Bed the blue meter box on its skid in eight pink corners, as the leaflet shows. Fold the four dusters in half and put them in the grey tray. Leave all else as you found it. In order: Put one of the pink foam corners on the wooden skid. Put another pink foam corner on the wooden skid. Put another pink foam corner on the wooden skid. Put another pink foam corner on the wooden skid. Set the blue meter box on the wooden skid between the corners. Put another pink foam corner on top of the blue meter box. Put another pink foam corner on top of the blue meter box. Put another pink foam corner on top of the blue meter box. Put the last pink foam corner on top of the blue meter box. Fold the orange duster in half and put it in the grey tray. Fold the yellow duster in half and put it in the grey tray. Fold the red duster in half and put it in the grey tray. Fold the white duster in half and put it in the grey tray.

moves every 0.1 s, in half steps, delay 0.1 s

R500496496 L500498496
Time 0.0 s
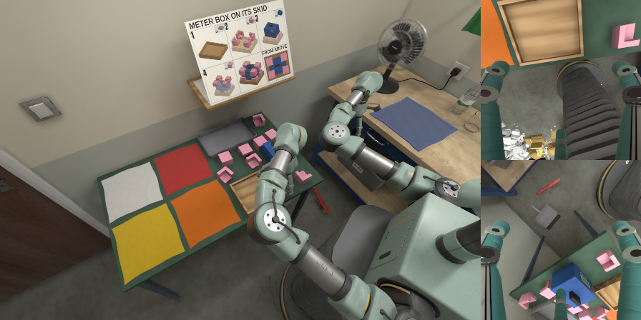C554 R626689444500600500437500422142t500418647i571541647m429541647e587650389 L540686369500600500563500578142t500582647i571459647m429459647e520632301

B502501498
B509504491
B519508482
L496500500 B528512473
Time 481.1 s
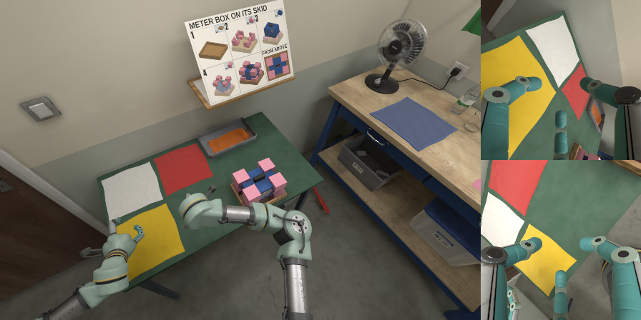C554 R460690334479590537544543421059t500462646i532519647m468519647e539659307 L396698319467562571463422551060t500538647i533481647m468481647e370666224

L479534461461496490500e504514502
L482530460463498489500e502510501
L482528460466498488500e501514498
L483524463469500490500e499510497
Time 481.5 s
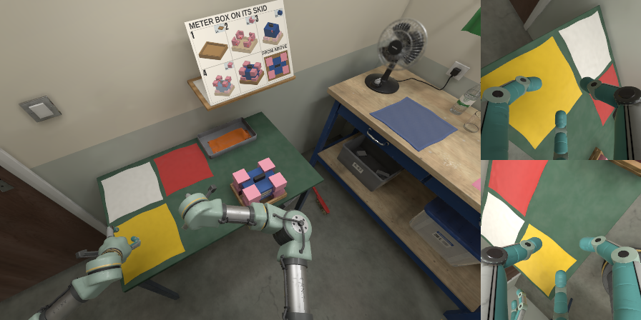C554 R460690334479590537544543421059t500462646i532519647m468519647e539659307 L393705312470579553457439567060t500538647i533481647m468481647e370668223

L485520466472502489500e501514498
L489516468475502488500e499508497
L492512471479502488500e499508497
L493508474483502489500e499508497
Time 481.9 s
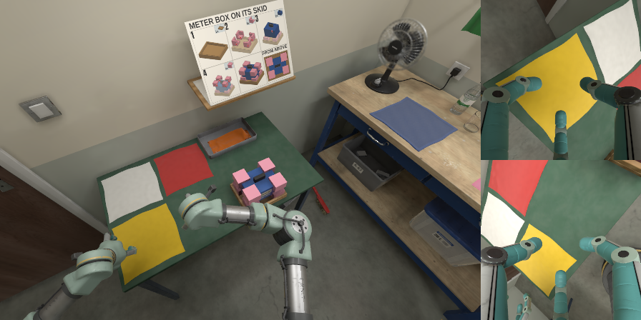C554 R460690334479590537544543421059t500462646i532519647m468519647e539659307 L391710305477589538454455577060t500538647i533481647m468481647e369669222

L494506479487502491500e502508501
L497504483488502492500e504510502
L497502488491502496500
L500500491
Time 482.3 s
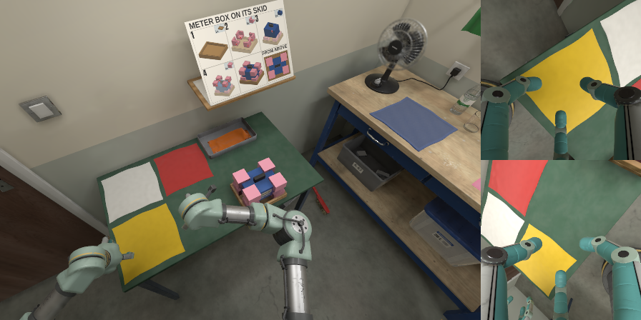C554 R460690334479590537544543421059t500462646i532519647m468519647e539659307 L390712302482593531453464581060t500538647i533481647m468481647e369670222

hold
hold
hold
R494504495t500503500i497498500m504498500 L499500497t500496500i497502500m503502500
R486514493t500505500i495497500m505497500 L499506497t500495500i495503500m504503500
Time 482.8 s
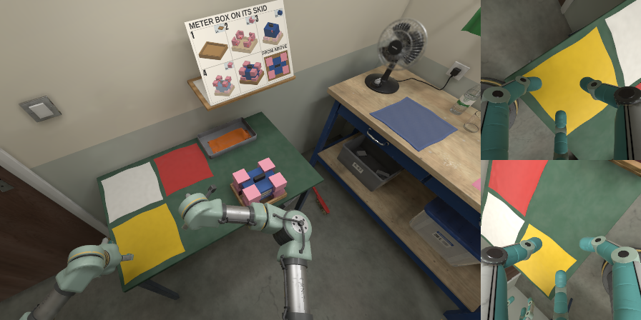C554 R460690334479590537544543421059t500462646i532519647m468519647e539659307 L390712301483594529453466581060t500538647i533481647m468481647e369670222

R474526490498500499500m505497500 L499514497t500495500m504503500
R464536487t500505500i495497500m505497500 L499522497t500495500i495503500m505503500
R453548482496500498500t500505500i496498500m504498500 L499528497t500495500i495503500m505502500
R445558480497500496500t500501500i498499500m502499499 L501532498t500497499i496502499m503502499
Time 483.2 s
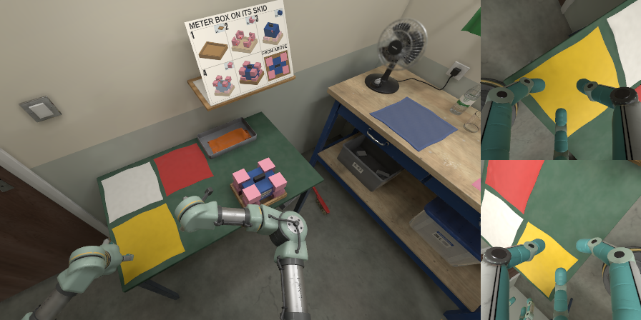C554 R455695332479591536544542421046t500469646i527515647m474515647e534663307 L390715301483594529453466581047t500531647i527484647m473485647e369673221

R439566479495498496500t500507498i490494497m510494496 L501536498501500498500t500494498i492504497m508504497
R437568478t500502500i499499500m501499500 L502540496t500498499i498501499m502501499
R435572477496500498500t500506498i493496497m507496497 L500540496t500496499i495503499m505503499
R436572476496500498500t500498501i503502501m496502501 L500540496t500503501i503499501m497498501
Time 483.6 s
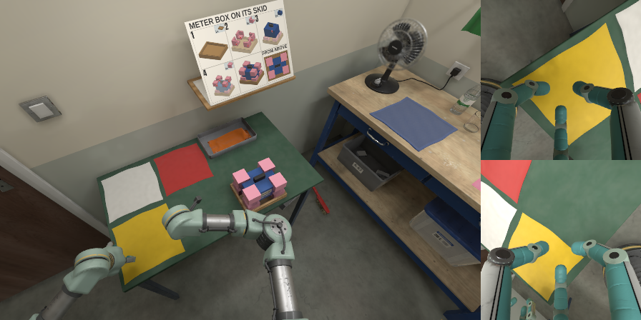C554 R445708329481592534546539420034t500473646i521512646m479512645e523670306 L390722301483594530453466581035t500527645i522487645m478487645e370678221

R435570477496500498500t500498501m497502501 L501540498t500499500i498501500m502501500
R438570476496498498500 L501540498t500502501i503498501m497498501
R447570481496500498500 L501538498m498499501
R459568484 L501534498
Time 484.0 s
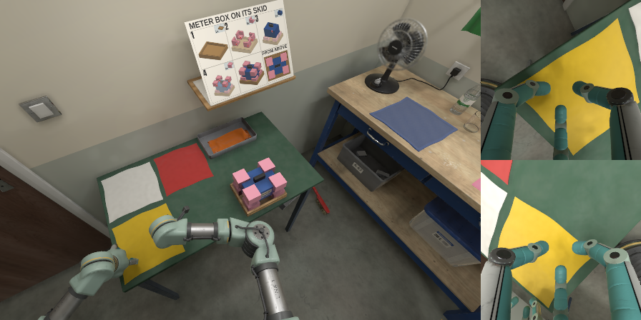C554 R433721325482593531547536419039t500472646i523514646m477513646e512678303 L389730301483594530453466581036t500527646i522487646m478487646e371683220

R474564490498500499500 L501530498
R486558493 L504524497
R494548495 L502520496
R497538496 L502514496
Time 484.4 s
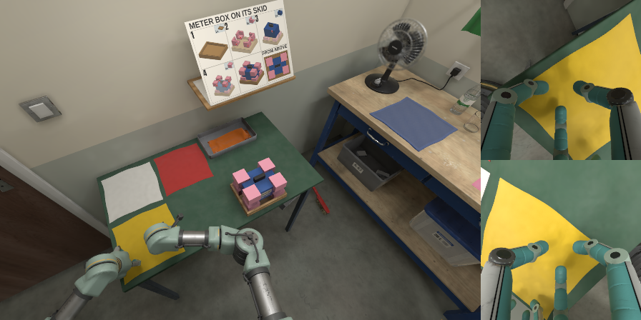C554 R428733323483594530547534419039t500472647i524514646m476514646e508685300 L389736301483594530453466581039t500528646i524486646m476486646e371686219

R499524497 L501510498
R501516498 L501506498
hold
hold
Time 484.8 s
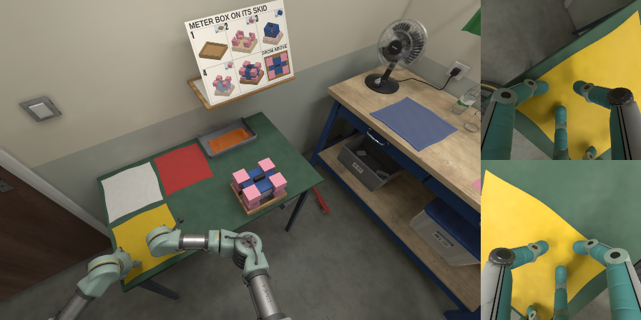C554 R427738323483594530547534419039t500472647i524514646m476514646e508687299 L389738301483594530453466581039t500528646i524486646m476486646e372687219

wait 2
R501500498 L501500498
R500502500 L500502500
R500506500 L500504500
R500506500 L502504501
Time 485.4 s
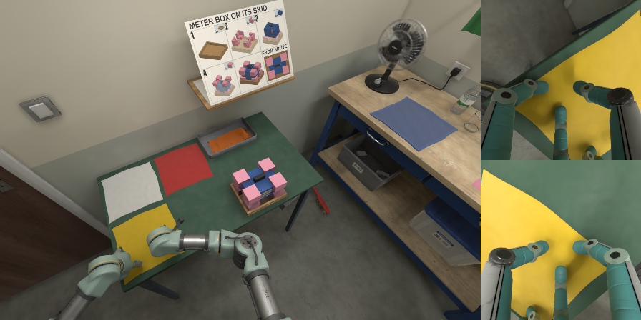C554 R427739323483594530547534419039t500472647i524514646m476514646e507688299 L389739301483594530453466581039t500528646i524486646m476486646e372688219

R500506500 L502504501
R500504500 L502504501
R499506502
Rm499501501 Li500500501
